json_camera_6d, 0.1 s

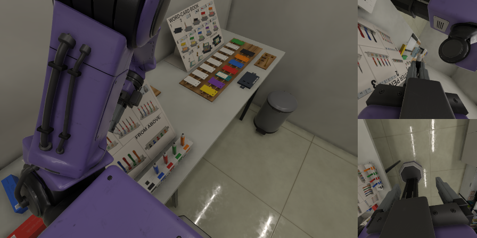R 346 84 257, 0 59 81, 81 48 -34, 94. L -185 19 449, -37 91 -19, 5 -18 -98, 11. Base. Head 36 54. Camera 673, 0 -59 -81
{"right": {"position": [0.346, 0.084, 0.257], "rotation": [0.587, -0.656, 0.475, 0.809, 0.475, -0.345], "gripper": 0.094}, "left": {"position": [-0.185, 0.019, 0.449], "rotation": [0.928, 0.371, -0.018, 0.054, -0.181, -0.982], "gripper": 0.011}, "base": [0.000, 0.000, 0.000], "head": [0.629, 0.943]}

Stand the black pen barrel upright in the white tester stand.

{"right": {"position": [0.346, 0.084, 0.257], "rotation": [0.587, -0.656, 0.474, 0.809, 0.476, -0.344], "gripper": 0.094}, "left": {"position": [-0.172, 0.042, 0.453], "rotation": [0.821, 0.487, -0.298, -0.098, -0.394, -0.914], "gripper": 0.000}, "base": [0.000, 0.000, 0.000], "head": [0.626, 0.941]}
